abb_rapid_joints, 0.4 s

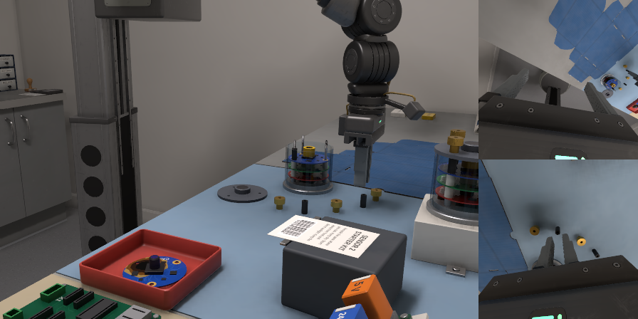R joints 80 36 -116 58 -58 9 -47, 590 -431 876, 0 0 -100, -30 -95 0, 18. L joints 121 -4 -127 57 -75 47 146, 626 91 1248, 0 0 -100, 0 -100 0, 110. Torso joints 862. Base. Camera 515 -1281 1130, -17 95 -26, 98 18 1
T_ROB_R: MoveAbsJ [79.8,36.2,-116.0,57.6,-58.0,9.3,-46.7], vmax, fine, tool0;
T_ROB_R: g_MoveTo 17.7;
T_ROB_L: MoveAbsJ [121.3,-3.9,-127.3,56.7,-75.5,47.2,146.1], vmax, fine, tool0;
T_ROB_L: g_MoveTo 110.0;
Set_torso [861.9];
Set_base [0.0,0.0,0.0];

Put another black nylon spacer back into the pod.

T_ROB_R: MoveAbsJ [76.5,34.1,-116.5,52.6,-55.5,10.4,-48.2], vmax, fine, tool0;
